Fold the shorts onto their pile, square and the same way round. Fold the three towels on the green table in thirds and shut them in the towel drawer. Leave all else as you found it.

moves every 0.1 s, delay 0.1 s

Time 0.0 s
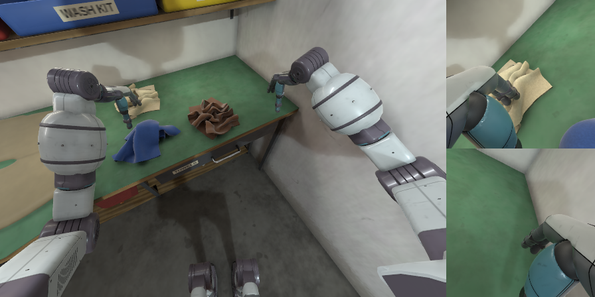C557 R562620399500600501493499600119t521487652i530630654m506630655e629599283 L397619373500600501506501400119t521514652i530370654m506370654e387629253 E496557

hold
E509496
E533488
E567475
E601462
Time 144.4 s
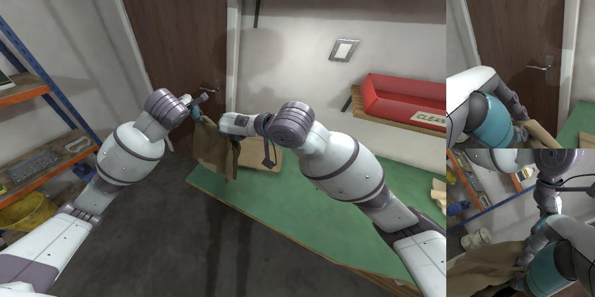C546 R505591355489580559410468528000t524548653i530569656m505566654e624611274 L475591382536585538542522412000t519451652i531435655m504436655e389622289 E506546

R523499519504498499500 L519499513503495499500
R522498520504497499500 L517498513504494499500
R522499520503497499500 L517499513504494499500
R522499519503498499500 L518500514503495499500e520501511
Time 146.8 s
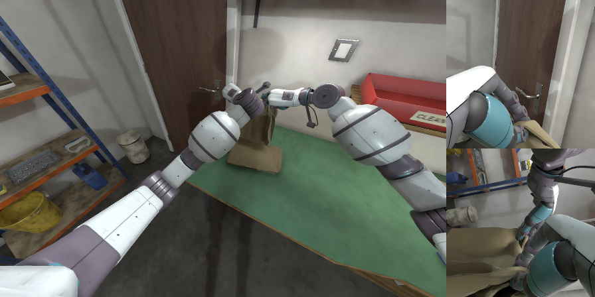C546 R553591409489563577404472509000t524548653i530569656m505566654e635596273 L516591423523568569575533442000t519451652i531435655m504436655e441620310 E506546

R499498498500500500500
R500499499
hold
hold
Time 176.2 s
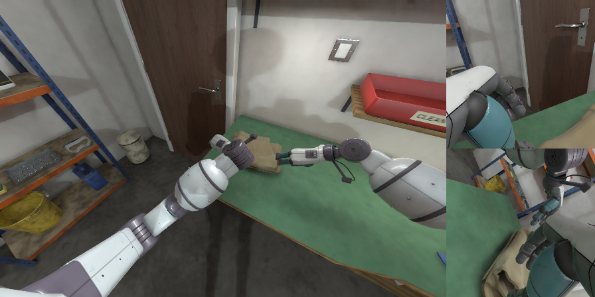C545 R574638358486586548402481506046t521525653i530591655m506591655e656591233 L499637380513588546577520440047t521476653i530409655m506409655e425643282 E506546

R505491489497514502500 L491492501499512506500
R506492488497514502500 L490493500499512505500
R508493488497513502500 L490494501499511505500e473489503
R509493488497513502500 L490494501499511505500
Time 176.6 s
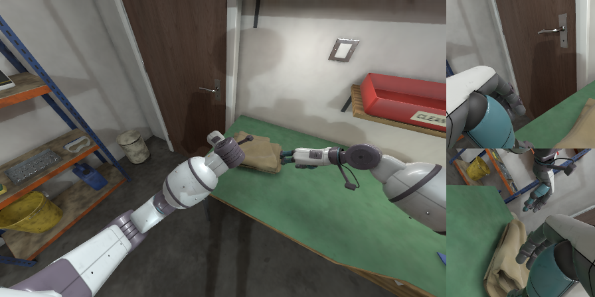C546 R577634353494588546406479527046t521525653i530591655m506591655e661584226 L496633380513590543564526427046t521476653i530409655m506409655e415639283 E506546

R510494488496514502500 L489495502499512506500
R510496487496514502500 L489496503498512505500
R511496487497513501500 L489495503499512505500
R513497486497513501500 L489496504499512505500
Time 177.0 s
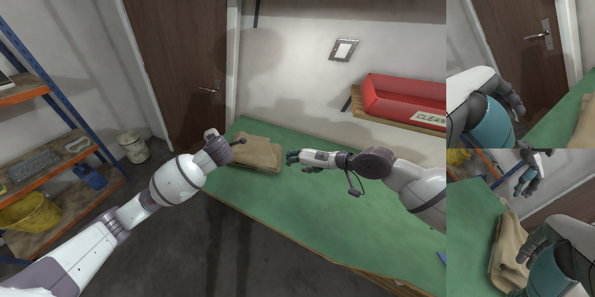C546 R581632348500591542414478547046t521525653i530591655m506591655e664576220 L491632381512591539548529417046t521476653i530409655m506409655e404634284 E506546

R514497486497514502500 L489498504499512505500
R514497486497513502500 L489498504499511505500
R513498487497512501500 L489498504499510505500e477485502
R513498489497511501500 L491499504499509504500
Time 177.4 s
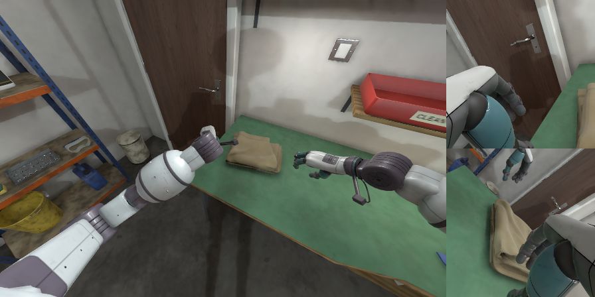C546 R587631342505593537426479563046t521525653i530591655m506591655e667567213 L487630382510593536531531410046t521476653i530409655m506409655e394629285 E506546

R510500491498508501500 L493500504499507503500
R507500494499505500500 L495500503499505502500
R504501497499503500500 L497499501500503501500
L499500500
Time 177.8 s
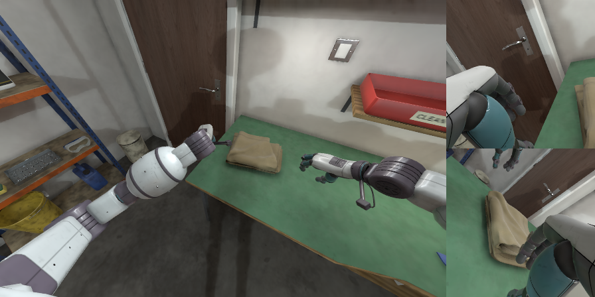C546 R592630338509594534434480573046t521525653i530591655m506591655e668561209 L484630384509594533519531407046t521476653i530409655m506409655e388625285 E506546

R500500500
hold
L501500501499500500500
L506500505498503501500
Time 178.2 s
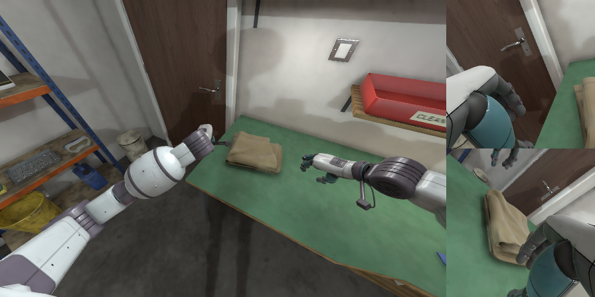C546 R592630337509594533435480574046t521525653i530591655m506591655e668560209 L483630384509594534518532407046t521476653i530409655m506409655e387624285 E506546

L512500510497506502500
L519501515495509503500
L523502518493511503500
L526502520492511504500
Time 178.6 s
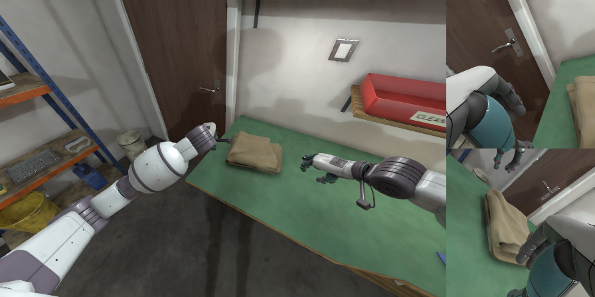C545 R592630337509594533435480574046t521525653i530591655m506591655e668560209 L488631387509595529510528404046t521476653i530409655m506409655e390623290 E506546

L527503521493512504500e520486527
L528504521493512503500e520485527
L528504521493512503500
L529506520493512503500
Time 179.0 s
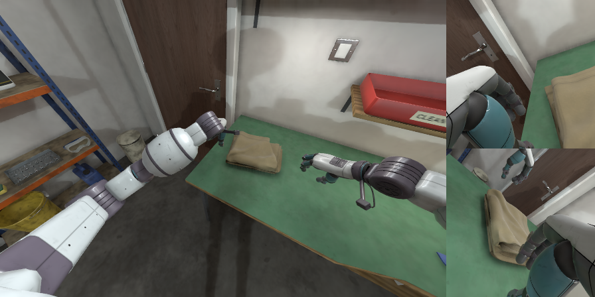C546 R592630337509594533435480574046t521525653i530591655m506591655e668561209 L499632395507598516492517402046t521475653i530409655m506409655e399617301 E506546

L529506521493512504500
L529507521493512504500
L531507522493512503500
L533509523495508502500
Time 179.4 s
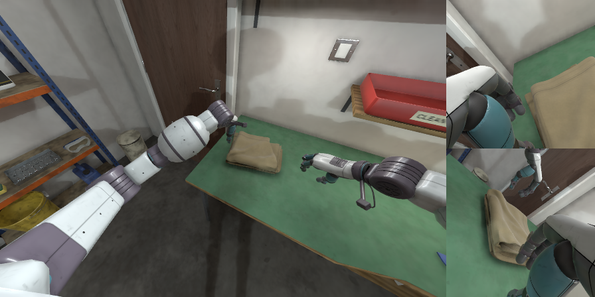C546 R592630337509594533435480574046t521525653i530591655m506591655e668560209 L511635404502600505474505404046t521475653i530409655m506409655e411611311 E506546

L535511524498504501500
L535515523499502500500
L533518521
L521521513e522500503
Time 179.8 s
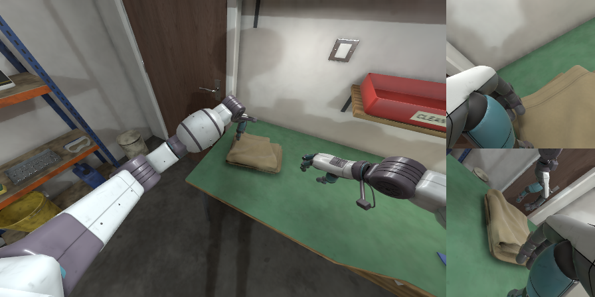C546 R592630337509594533435480574046t521525653i530591655m506591655e668560209 L526640413499600498465498406046t521475653i530409655m506409655e428607319 E506546

L509524505e508505498
L500522501e500508495
L499518500
L500510500
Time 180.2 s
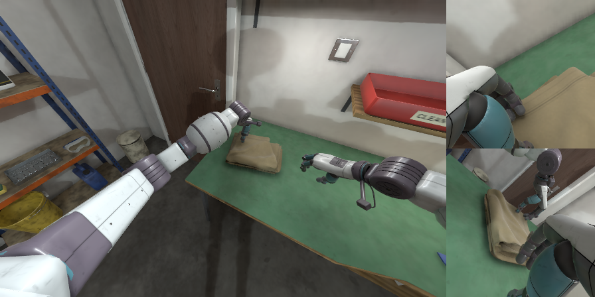C546 R592630337509594533435480574046t521525653i530591655m506591655e668560209 L531648417500600498465498406046t521475653i530409655m506409655e435608319 E506546

hold
hold
hold
L499500500
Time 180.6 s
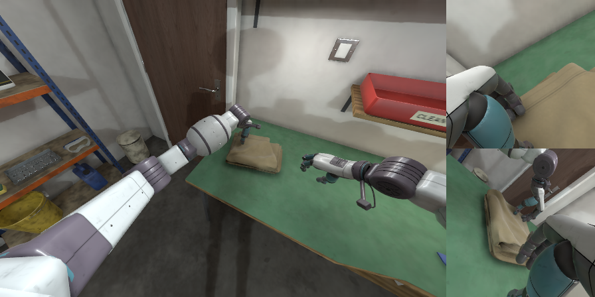C546 R592630337509594533435480574046t521525653i530591655m506591655e668560209 L532651417500600499465499406046t521475653i530409655m506409655e435609318 E506546

L499501500
L500504500501500500500t501500500
L500506500
L500507500
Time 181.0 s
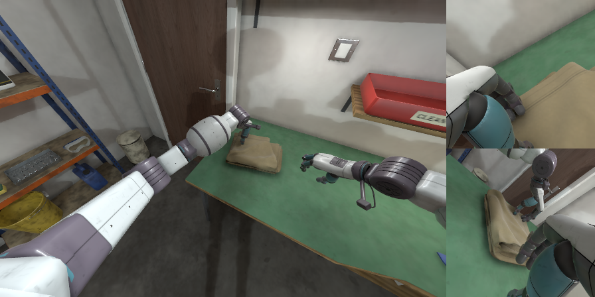C546 R592630337509594533435480574046t521525653i530591655m506591655e668560209 L532652417500600500465500406046t521475653i530409655m506409655e434610318 E506546

L500499500
Lt501501500
hold
hold
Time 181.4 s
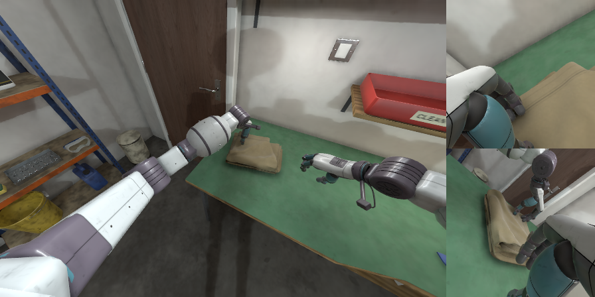C545 R592630337509594533435480574046t521525653i530591655m506591655e668560209 L531652417500600500465500406046t521475653i530409655m506409655e434610318 E506546

hold
hold
L498501501
L496501501
L494501502
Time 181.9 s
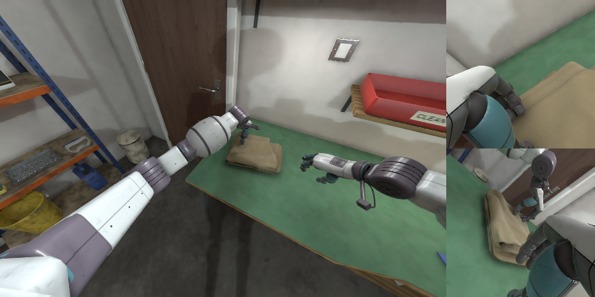C545 R592630337509594533435480574046t521525653i530591655m506591655e668560209 L531652417500600500465500406046t522476653i530409655m506409655e434610318 E506546

L492500502
L491500502t499500500
L491501502
L492501502
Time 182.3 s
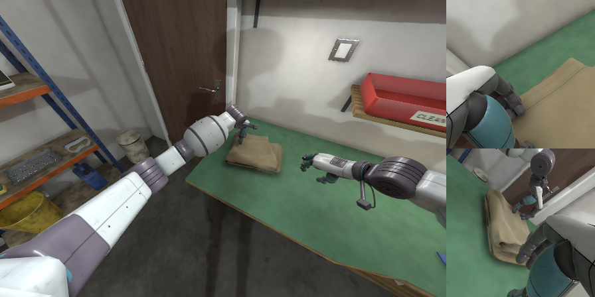C545 R592630337509594533435480574046t521525653i530591655m506591655e668560209 L528652418500600500465500406046t522476653i530409655m506409655e432610318 E506546

L494501502t498500500
L495501501
L497501501
L498500501m500499499
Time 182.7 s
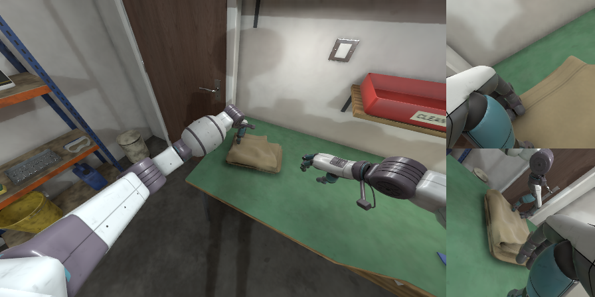C546 R592630337509594533435480574046t521525653i530591655m506591655e668560209 L525652418500600500465500406046t522475653i530409655m506409655e430610317 E506546

hold
hold
hold
L500492500m500500501
L500482500
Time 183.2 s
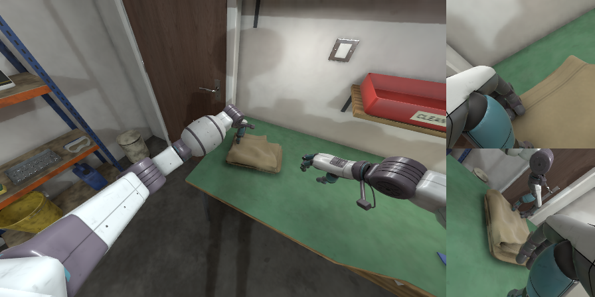C546 R592630337509594533435480574046t521525653i530591655m506591655e668560209 L525652418500600500465500406047t521475653i530409655m506408654e430610317 E506546

L500473500
L499470500
L499472500501500500500t501500500
L497478499502500500500e493492504
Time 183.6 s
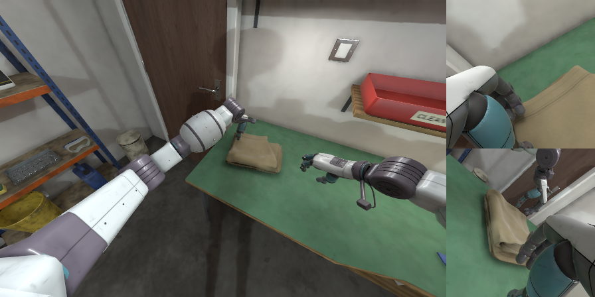C546 R592630337509594533435480574046t521525653i530591655m506591655e668560209 L525642418500600500465500406047t521475653i530409655m506408655e429607319 E506546

L495484495502500499500e487497500
L491484492503500498500
L487486486504500498500
L483486482504500499500
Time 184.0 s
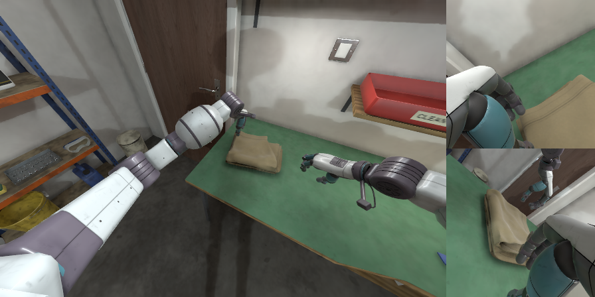C546 R592630337509594533435480574046t521525653i530591655m506591655e668560209 L523634416502600504465504406047t521475653i530409655m506408655e425606319 E506546

L480489478503500499500
L478490476503500499500
L474492472503500499500
L472493470503500499500e462505480
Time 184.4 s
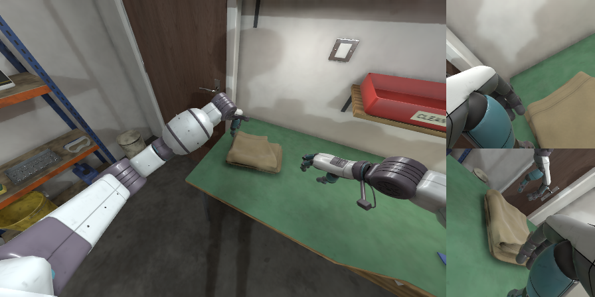C546 R592630337509594533435480574046t521525653i530591655m506591655e668560209 L515629408503599510466511407047t521475653i530409655m506408655e413609314 E506546

L472496470503500499500e462504479
L475497472502500499500
L480500478501500499500
L486500485
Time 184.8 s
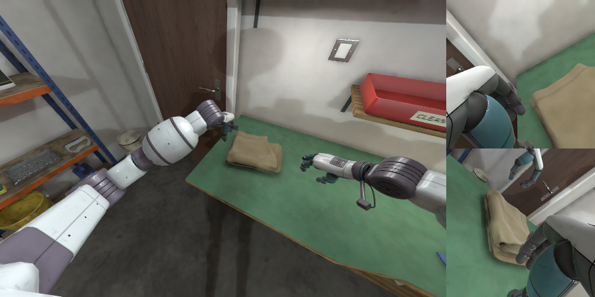C545 R592630337509594533435480574046t521525653i530591655m506591655e669560209 L504626396505599516466516407047t521475653i530409655m506408655e397611305 E506546

L492501493500500500500
hold
L500500500
hold
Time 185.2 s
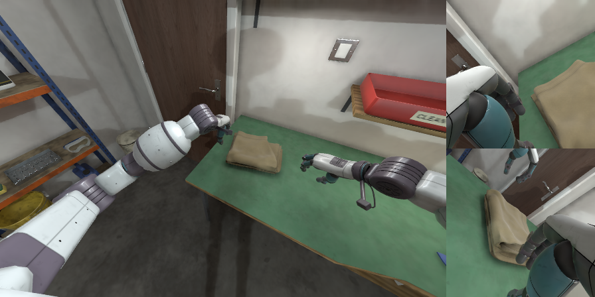C546 R592630337509594533435480574046t521525653i530591655m506591655e668560209 L500626392506598517466518408047t521475653i530409655m506408655e392612301 E506546

L499500500
R501499502500502501500 L490500499
R502497504499504502500 L480499497501500500500
R503496506499506504500 L469497494
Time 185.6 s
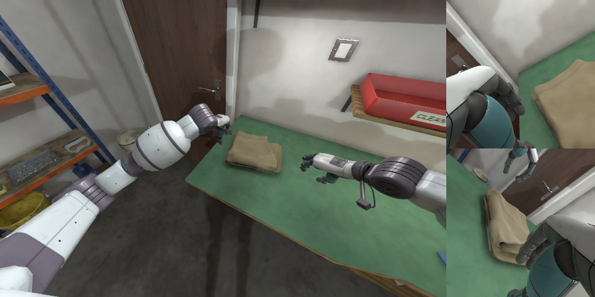C546 R592630338509594533436480574046t521525653i530591655m506591655e668560209 L498626391506599516466517407047t522475653i530409655m506408655e391612301 E506546

R504494508499508505500 L462497493501501499500
R505494508499509505500 L458497493501501499500e461488478
R505495508499509504500 L458497493501500499500e461486477
R505495509499509504500 L458496493501500499500
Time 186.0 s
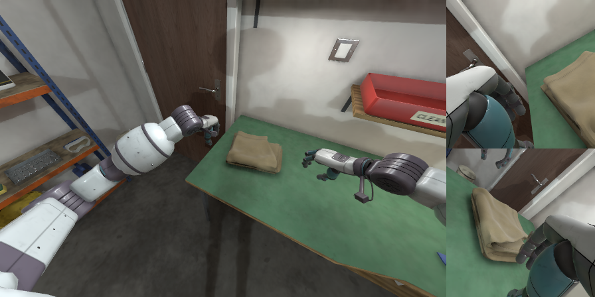C546 R594628340506595531446477581046t521525653i530591655m506591655e668562210 L483625389507598518466519408047t522475653i530409655m506408655e378609293 E506546

R505495509499509505500 L458497492501500499500
R505495509499509505500 L458497493
R505495508499509504500 L458497493501500500500
R505495508499508504500 L458497493501500500500
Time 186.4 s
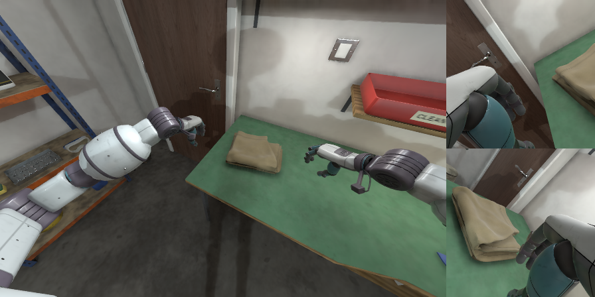C546 R596626344503596528459475588046t521525653i530591655m506591655e667565210 L466624386508598520466522409047t522475653i530409655m506408655e363603282 E506546

R505495508499508505500 L458497493501500499500
R505494509499509505500 L458497493501500499500e468473472
R505494509499509504500 L458497493501500500500
R504495508499508504500 L462497493501500500500
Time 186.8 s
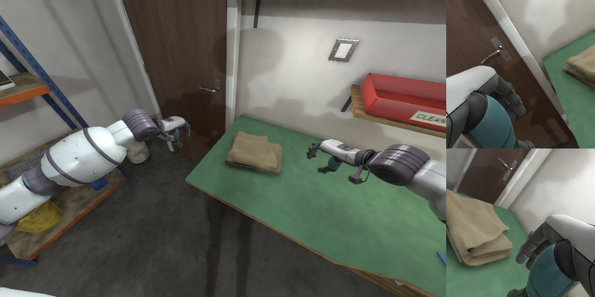C546 R598623348499596527472474592046t521525653i530591655m506591655e667569211 L448622383508597522466524409047t522475653i530409655m506408655e349594271 E506546

R504496506499507504500 L468498494501501499500
R503497505499505502500 L476498496
R502498504499503501500 L483499498
R501499502500502501500 L491500499
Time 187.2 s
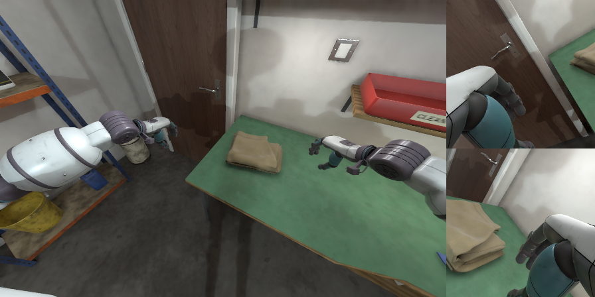C545 R600621350496597525483474595046t521525653i530591655m506591655e666572213 L434621381509597524465526410047t522475653i530409655m506408655e340583261 E506546

hold
hold
hold
hold
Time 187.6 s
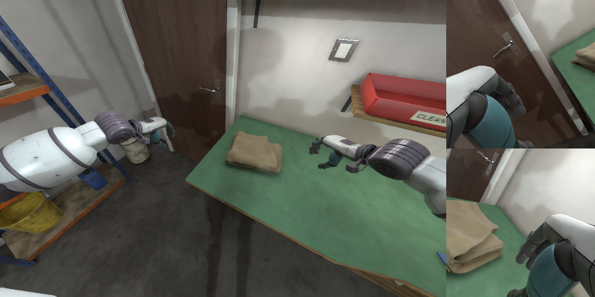C546 R600621351496597525485474595046t521525653i530591655m506591655e666572213 L432621380509597524465525410047t522475653i530409655m506408655e339581260 E506546

B499498499
B499495498
B498493498
B497490497
R501501500 B497488496
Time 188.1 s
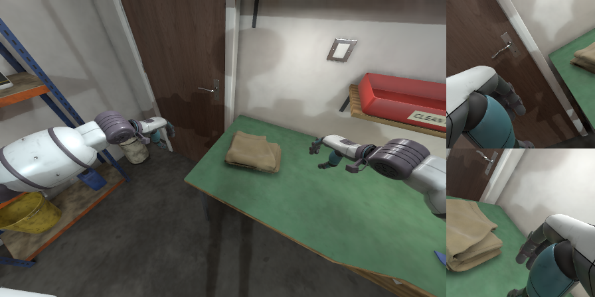C546 R600621351496597525485474595046t521525653i530591655m506591655e666572213 L432621380509597523465525410047t522475653i530409655m506408655e339581260 E506546

B496486495
B495484494
R500500500 B495481493
B494479493
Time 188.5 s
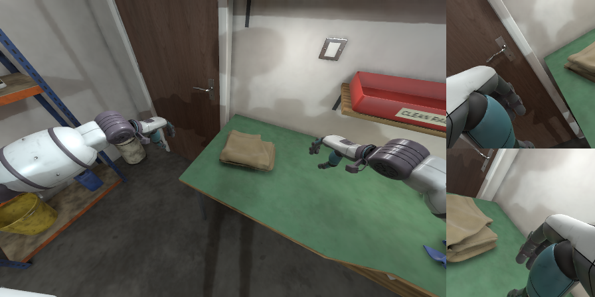C546 R600621351496597525485474595046t521525653i530591655m506591655e666573213 L432621380509597523465525410047t522475653i530409655m506408655e339581259 E506546

B493477492
B493475491
B493473491
B492471490
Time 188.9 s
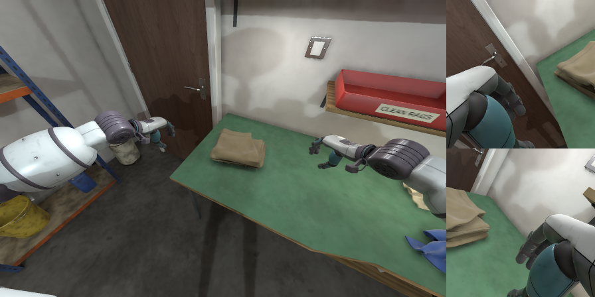C546 R600621351496597525485474595046t521525653i530591655m506591655e666573213 L432621380509597523465525410047t522475653i530409655m506408655e339581260 E506546

B491469490
B491467489
B490466488
B490465487
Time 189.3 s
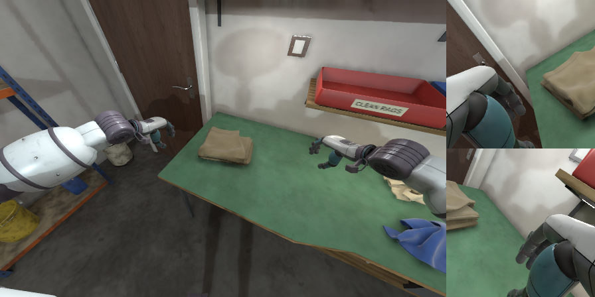C546 R600621351496597525485474595046t521525653i530591655m506591655e666573213 L432621380509597523465525410047t522475653i530409655m506408655e339581260 E506546

B490464488
B489463488
B489462487
B489461486
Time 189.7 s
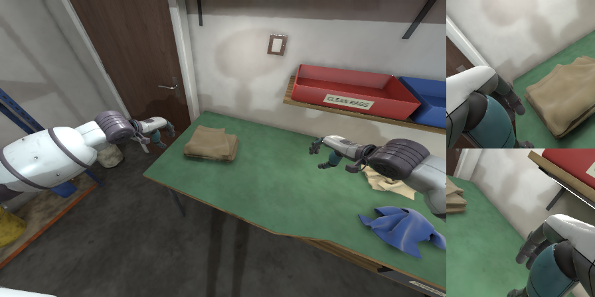C546 R600621351496597525485474595046t521525653i530591655m506591655e666573213 L432621380509597523465525410047t522475653i530409655m506408655e339581259 E506546

B488460486
B488459486
B488459486
B488459486
